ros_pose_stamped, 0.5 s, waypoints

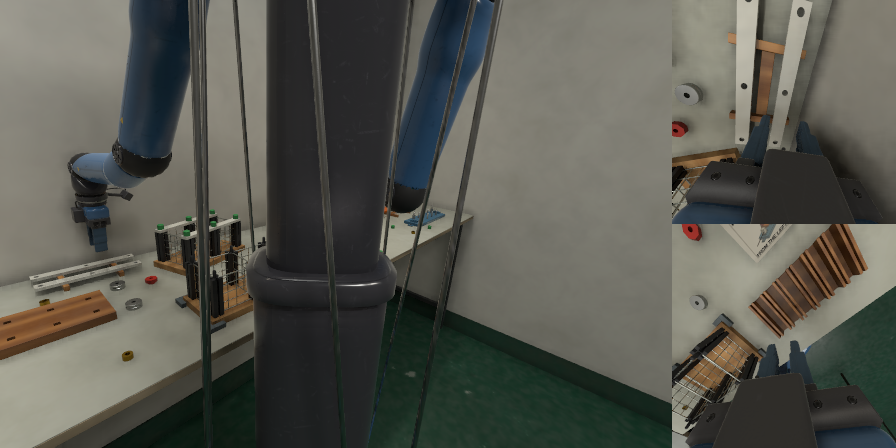R 418 -12 165, 1 0 -100, 25 -97 0, 19. L 406 616 79, 7 8 -99, 70 71 11, 39. Base. Camera -466 22 439, 95 -10 -30, -8 -99 7
right_pose: {position: {x: 0.4182, y: -0.0119, z: 0.1650}, orientation: {x: -0.992, y: -0.127, z: -0.003, w: 0.000}}
right_gripper: {position: 0.0191}
left_pose: {position: {x: 0.4062, y: 0.6160, z: 0.0792}, orientation: {x: 0.379, y: 0.924, z: 0.050, w: 0.018}}
left_gripper: {position: 0.0395}
base: {forward: 0.0000, left: 0.0000, turn_left: 0.000}

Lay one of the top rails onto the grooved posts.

right_pose: {position: {x: 0.4182, y: -0.0118, z: 0.1650}, orientation: {x: -0.992, y: -0.127, z: -0.003, w: 0.000}}
left_pose: {position: {x: 0.4052, y: 0.6163, z: 0.0297}, orientation: {x: 0.379, y: 0.924, z: 0.049, w: 0.022}}
base: {forward: 0.0001, left: 0.0000, turn_left: 0.000}
